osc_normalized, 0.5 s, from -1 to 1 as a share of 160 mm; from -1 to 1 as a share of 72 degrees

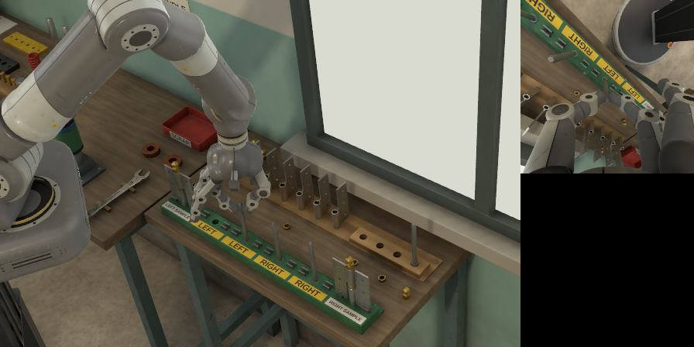R 461 88 136, -7 3 -100, -94 32 8, 5, tips 0 -16 176, 30 94 176, 0 12 178, -30 98 176. Camera 301 -1243 1365, 12 75 -65, 95 -28 -14

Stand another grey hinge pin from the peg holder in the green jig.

[0.043, -0.035, 0.255, 0.000, 0.000, 0.000, 0.72, 0.000, -0.061, 0.009, 0.000, 0.093, -0.043, 0.000, 0.081, 0.010, 0.000, 0.098, -0.059]
